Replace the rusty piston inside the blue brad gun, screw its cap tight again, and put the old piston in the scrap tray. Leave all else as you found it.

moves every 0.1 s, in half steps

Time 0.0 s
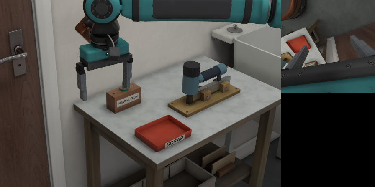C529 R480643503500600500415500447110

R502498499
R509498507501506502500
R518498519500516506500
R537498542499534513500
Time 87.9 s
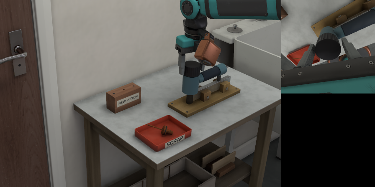C529 R545678603500600500588500547068

R502498499500486500500
hold
R501498497500500500460
R501496497500502500460
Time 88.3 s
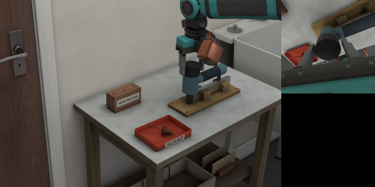C529 R545678603500600500587500550057

R499496498500500500460
R502496499500500500490
R502498499500514500490
R502498499500538500490
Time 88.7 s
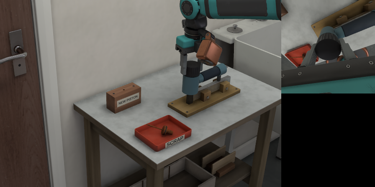C529 R545678603500600500589500546055

R502498499500570500500
R502498499500600500500
R502498499500620500500
R502498499500630500500
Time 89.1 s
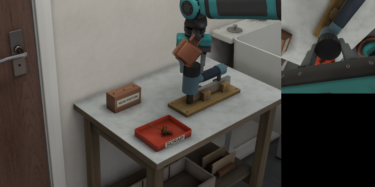C529 R545678603500600500599500486055

R502498499500632500500
R502498499500632500500
R502498499500632500500
R502498499500634500500
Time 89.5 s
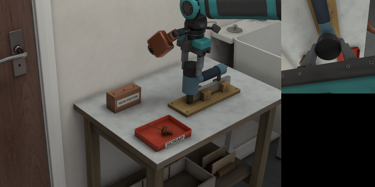C529 R545678603500600500557500418055

R502498499500634500500
R502498499500634500500
R502498499500632500500
R502498499500632500500
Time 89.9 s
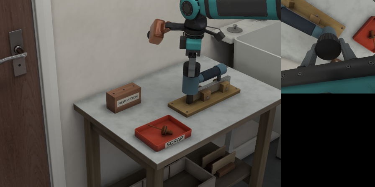C529 R545678603500600500479500402055

R502498499500632500500
R502498499500632500500
R502496499500632500500
R502496499500634500500
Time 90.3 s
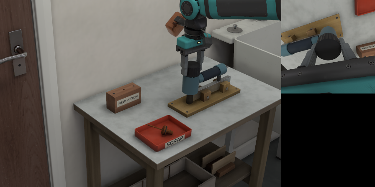C529 R545678603500600500414500449055

R502496499500634500500
R502496499500634500500
R502496499500632500500
R502496499500632500500
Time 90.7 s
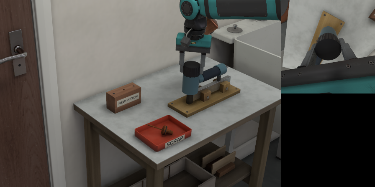C529 R545678603500600500404500529055

R502496499500632500500
R502496499500632500500
R502496499500632500500
R502496499500634500500
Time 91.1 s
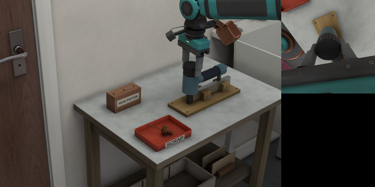C529 R545678603500600500453500588056

R502496499500624500490
R502496499500610500490
R502498499500580500460
R500498500500548500490
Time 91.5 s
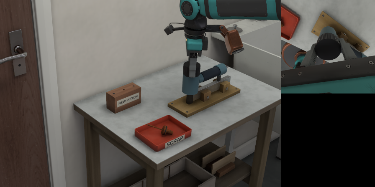C529 R545678603500600500507500600056

R502498499500526500490
R502498499500514500490
hold
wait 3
R500498500500510500526
